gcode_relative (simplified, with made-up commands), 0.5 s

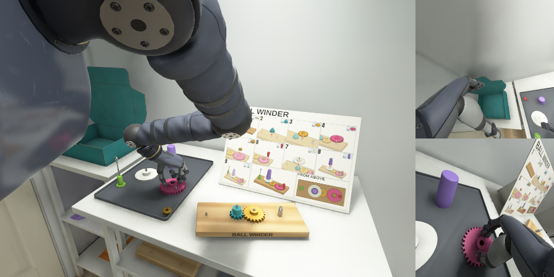R 493 -164 33, 0 0 -100, 43 -90 0, 38, tips 15 20 124, 24 73 126, 6 73 125, -10 40 66, -22 39 59. L 609 32 550, 0 0 -100, -100 0 0, 96, tips 15 12 123, 21 -106 124, 4 -106 125, -13 -107 122, -28 -104 102. Camera -181 -282 476, 92 -1 -39, -1 -100 0

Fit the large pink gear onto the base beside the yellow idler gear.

T1 G91 G1 X0.1 Y0.5 Z-5.4 A0.0 B0.0 C0.0 S11.3
T1 M100 (thumb) -0.2 6.1 0.0
T1 M100 (index) 0.1 -10.2 -0.7
T1 M100 (middle) -0.1 -9.6 -0.2
